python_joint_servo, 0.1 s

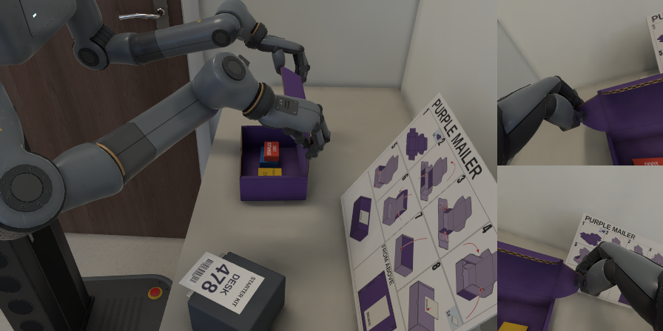R joints 18 37 -50 110 -9 -62 88, 575 -86 956, 28 25 -93, 94 -26 21, 0, tips 16 41 122, 24 54 124, 6 55 125, -13 49 121. L joints -1 12 -14 109 1 -54 36, 589 197 946, 27 -27 -93, -95 -21 -21, 0, tips 17 -40 122, 24 -53 124, 6 -55 125, -13 -48 121. Torso joints 769. Base. Camera 445 -754 1394, 2 81 -59, 100 -4 -2
right.servo_j([0.313, 0.649, -0.877, 1.916, -0.152, -1.085, 1.538])
right.gripper.move(0.000)
right.move_thumb(0.016, 0.041, 0.122)
right.move_index(0.024, 0.054, 0.124)
right.move_middle(0.006, 0.055, 0.125)
right.move_ring(-0.013, 0.049, 0.121)
left.servo_j([-0.011, 0.207, -0.236, 1.901, 0.024, -0.938, 0.624])
left.gripper.move(0.000)
left.move_thumb(0.017, -0.040, 0.122)
left.move_index(0.024, -0.053, 0.124)
left.move_middle(0.006, -0.055, 0.125)
left.move_ring(-0.013, -0.048, 0.121)
torso.move(0.769)
base.move(0.000, 0.000, 0.000)

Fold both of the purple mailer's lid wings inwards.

right.servo_j([0.244, 0.534, -0.855, 1.930, -0.252, -1.271, 1.720])
right.move_thumb(0.022, 0.069, 0.108)
right.move_index(0.023, 0.037, 0.116)
right.move_middle(0.006, 0.044, 0.119)
right.move_ring(-0.013, 0.050, 0.121)
left.servo_j([-0.065, 0.181, -0.296, 1.935, -0.181, -1.015, 0.979])
left.move_thumb(0.021, -0.069, 0.108)
left.move_index(0.023, -0.035, 0.115)
left.move_middle(0.006, -0.043, 0.119)
